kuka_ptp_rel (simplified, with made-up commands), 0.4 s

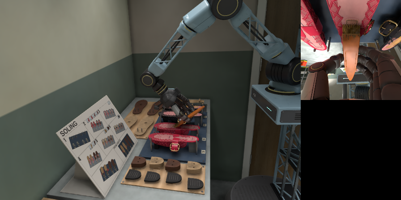R joints -30 46 -32 103 22 81 83, 541 74 130, -65 2 -76, -12 -99 8, 37, tips 0 -31 175, 30 29 178, 0 29 178, -30 29 178. Torso joints 489. Camera 593 1146 604, 12 -94 -33, -99 -10 -6

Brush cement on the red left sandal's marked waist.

PTP_REL {A1 -2.61, A2 -3.72, A3 0.02, A4 8.30, A5 0.09, A6 -4.62, A7 0.24}
GRIP(22.3)
